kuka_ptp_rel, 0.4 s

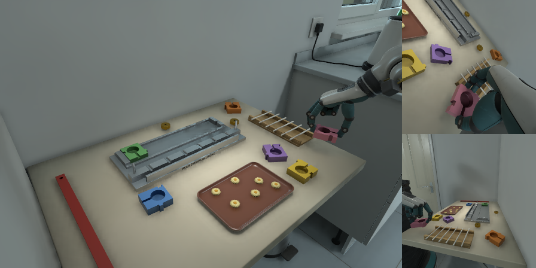R joints -8 31 114 23 -66 13, 416 -350 67, 1 1 -100, 100 0 1, 52, tips 15 12 124, 24 79 125, 7 79 125, -9 40 59, -21 40 54. Torso joints 426. Base. Camera 433 356 425, 40 -75 -53, -88 -48 2

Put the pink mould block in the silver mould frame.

PTP_REL {A1 13.59, A2 -4.24, A3 -14.86, A4 -14.24, A5 -3.19, A6 15.13}
GRIP(37.1)
SET_index({index_x 0.1, index_y 1.1, index_z 0.9})
SET_ring({ring_x 0.0, ring_y 0.5, ring_z -1.0})
SET_little({little_x -0.9, little_y 0.9, little_z -2.3})
